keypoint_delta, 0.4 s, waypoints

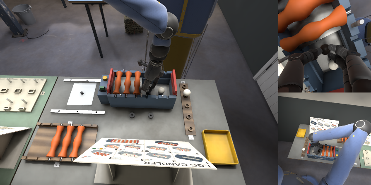R 41 670 486, -13 99 -2, 53 9 84, 17, tips 0 -19 175, 15 21 178, -15 21 178. Base. Camera 1570, -2 83 56, 100 2 0

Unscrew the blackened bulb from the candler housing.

R498502500531503498479497499t500500500i500497499m500496499 B500500500
